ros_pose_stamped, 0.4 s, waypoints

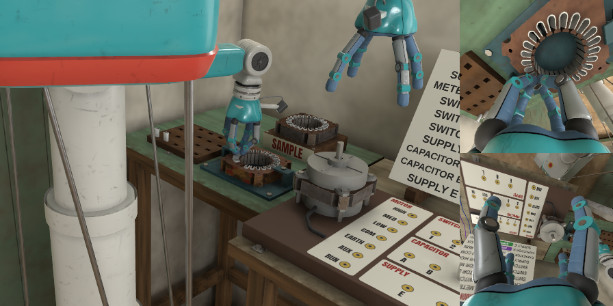R 418 -7 322, 0 0 -100, 0 100 0, 126, tips 0 -73 123, 72 0 123, 0 72 123, -72 0 123. L 345 387 53, -6 1 -100, 66 -75 -5, 7, tips 0 10 122, 5 0 122, 0 -10 122, -9 0 122. Base. Camera -24 -689 534, 28 87 -40, 96 -28 6
right_pose: {position: {x: 0.4182, y: -0.0067, z: 0.3220}, orientation: {x: -0.001, y: -1.000, z: 0.000, w: 0.001}}
right_gripper: {position: 0.1261}
right_thumb: {thumb_x: 0.0000, thumb_y: -0.0726, thumb_z: 0.1232}
right_index: {index_x: 0.0724, index_y: 0.0000, index_z: 0.1233}
right_middle: {middle_x: 0.0000, middle_y: 0.0724, middle_z: 0.1233}
right_ring: {ring_x: -0.0724, ring_y: 0.0000, ring_z: 0.1233}
left_pose: {position: {x: 0.3447, y: 0.3870, z: 0.0530}, orientation: {x: -0.935, y: -0.354, z: 0.028, w: 0.016}}
left_gripper: {position: 0.0069}
left_thumb: {thumb_x: 0.0000, thumb_y: 0.0104, thumb_z: 0.1220}
left_index: {index_x: 0.0053, index_y: 0.0000, index_z: 0.1218}
left_middle: {middle_x: 0.0000, middle_y: -0.0099, middle_z: 0.1224}
left_ring: {ring_x: -0.0090, ring_y: 0.0000, ring_z: 0.1225}
base: {forward: 0.0000, left: 0.0000, turn_left: 0.000}

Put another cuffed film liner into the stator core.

right_pose: {position: {x: 0.4184, y: -0.0064, z: 0.3221}, orientation: {x: -0.001, y: -1.000, z: 0.000, w: 0.000}}
left_pose: {position: {x: 0.3447, y: 0.3870, z: 0.0530}, orientation: {x: -0.934, y: -0.354, z: 0.032, w: 0.017}}
left_gripper: {position: 0.0065}
left_thumb: {thumb_x: 0.0000, thumb_y: 0.0116, thumb_z: 0.1221}
left_index: {index_x: 0.0065, index_y: 0.0000, index_z: 0.1219}
left_middle: {middle_x: 0.0000, middle_y: -0.0110, middle_z: 0.1225}
left_ring: {ring_x: -0.0101, ring_y: 0.0000, ring_z: 0.1227}
base: {forward: 0.0001, left: 0.0000, turn_left: 0.000}
